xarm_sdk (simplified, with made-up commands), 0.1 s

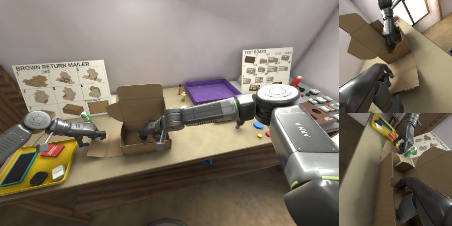R 485 -27 18, 15 -6 -99, 51 86 3, 49, tips 14 19 123, 23 83 125, 6 83 125, -10 40 65, -21 39 58. L 523 230 23, 5 -9 -99, -20 97 -10, 31, tips 16 -15 108, 16 -79 108, 6 -44 74, -10 -40 66, -21 -39 60. Base. Camera 112 -18 542, 71 -18 -69, -23 -97 2
right.set_servo_cartesian([484.9, -27.0, 17.7, 178.5, 9.0, 149.0])
right.set_gripper_position(434)
right.move_thumb(13.6, 19.0, 123.4)
right.move_index(22.9, 82.6, 125.1)
right.move_middle(6.2, 83.4, 125.1)
right.move_ring(-9.8, 40.0, 64.6)
right.move_little(-21.4, 39.2, 58.3)
left.set_servo_cartesian([522.7, 229.6, 23.1, -174.1, 2.0, -168.4])
left.set_gripper_position(274)
left.move_thumb(15.7, -15.2, 107.5)
left.move_index(15.7, -78.8, 108.1)
left.move_middle(5.9, -43.6, 74.4)
left.move_ring(-9.9, -40.3, 66.3)
left.move_little(-21.3, -39.2, 59.7)
base.move(0.0, 0.0, 0.0)

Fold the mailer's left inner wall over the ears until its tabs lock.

right.set_servo_cartesian([483.1, -33.0, 2.4, 180.1, 9.0, 148.8])
right.set_gripper_position(509)
right.move_thumb(14.7, 10.3, 124.4)
right.move_index(23.2, 83.1, 125.6)
right.move_middle(6.1, 82.7, 124.9)
right.move_ring(-9.9, 40.0, 64.7)
right.move_little(-21.1, 39.2, 58.4)
left.set_servo_cartesian([523.1, 223.0, 7.3, -173.6, 1.7, -167.8])
left.set_gripper_position(272)
left.move_thumb(15.3, -15.5, 107.5)
left.move_index(15.3, -78.9, 108.1)
left.move_middle(5.9, -43.7, 74.8)
left.move_ring(-9.9, -40.3, 66.5)
left.move_little(-21.1, -39.3, 60.1)
